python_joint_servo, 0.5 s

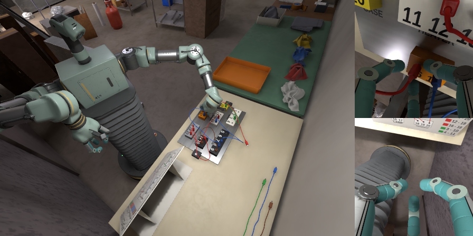R joints 126 30 -104 105 -93 106 -53, 437 -119 400, 0 0 -100, 0 -100 0, 23, tips 0 -19 146, 17 9 147, -17 10 147. L joints 89 61 -121 82 -119 100 -34, 388 514 67, -38 17 -91, 83 -37 -42, 32, tips 0 25 147, 20 -13 148, -20 -12 147. Torso joints 440. Base. Camera 893 12 947, -53 27 -80, 57 81 -10
right.servo_j([2.201, 0.525, -1.813, 1.828, -1.617, 1.850, -0.929])
right.gripper.move(0.023)
right.move_thumb(0.000, -0.019, 0.146)
right.move_index(0.017, 0.009, 0.147)
right.move_middle(-0.017, 0.010, 0.147)
left.servo_j([1.557, 1.069, -2.111, 1.433, -2.069, 1.746, -0.598])
left.gripper.move(0.032)
left.move_thumb(0.000, 0.025, 0.147)
left.move_index(0.020, -0.013, 0.148)
left.move_middle(-0.020, -0.012, 0.147)
torso.move(0.440)
base.move(0.000, 0.000, 0.000)

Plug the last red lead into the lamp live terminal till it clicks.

right.servo_j([2.200, 0.525, -1.814, 1.826, -1.617, 1.849, -0.931])
left.servo_j([1.566, 1.362, -1.959, 1.705, -2.047, 1.449, -0.481])
left.gripper.move(0.026)
left.move_thumb(0.000, 0.021, 0.147)
left.move_index(0.019, -0.011, 0.147)
left.move_middle(-0.019, -0.011, 0.147)
